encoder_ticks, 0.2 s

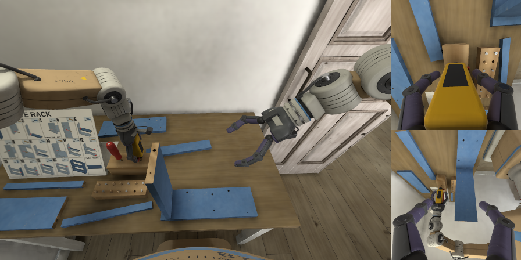R joints 69 48 -52 118 -74 15 -20, 349 -121 319, -1 71 -70, -100 -1 0, 94, tips 0 -56 146, 0 55 146. L joints 95 14 -121 70 -63 14 147, 464 218 137, 0 0 -100, -100 1 0, 64, tips 0 41 146, 0 -39 146. Torso joints 603. Base. Camera 96 -4 671, 66 -2 -75, -4 -100 0
2829,2591,1458,3385,1208,2217,1816,94,0,-56,146,0,55,146,3124,2213,670,2839,1330,2207,3720,64,0,41,146,0,-39,146,603,0,0,2048

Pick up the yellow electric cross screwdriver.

2829,2591,1458,3384,1208,2217,1815,94,0,-55,146,0,55,146,3124,2214,671,2842,1331,2204,3722,64,0,40,146,0,-40,146,603,0,0,2048
